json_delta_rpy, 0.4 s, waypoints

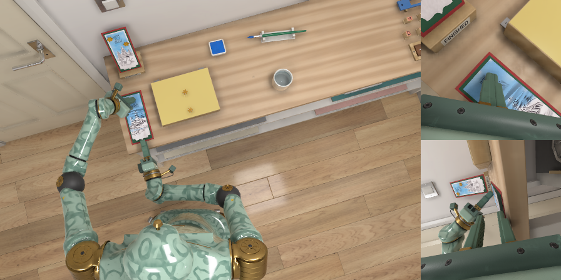R 481 141 29, 96 27 -8, -7 -2 -100, 25. L 669 195 18, 39 -40 -83, -71 -70 0, 0. Base. Camera 251 -137 1471, 16 0 -99, -2 -100 -1

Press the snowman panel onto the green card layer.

{"right": {"position": {"x": -42.3, "y": -40.3, "z": 30.6}, "rotation": {"roll": 0.2, "pitch": -0.1, "yaw": 0.1}, "grip": 0.35}, "left": {"position": {"x": -27.3, "y": -7.6, "z": 15.2}, "rotation": {"roll": 0.1, "pitch": 0.2, "yaw": 0.1}}, "base": {"forward": 0.0, "left": 0.2, "turn_left": 0.0}}
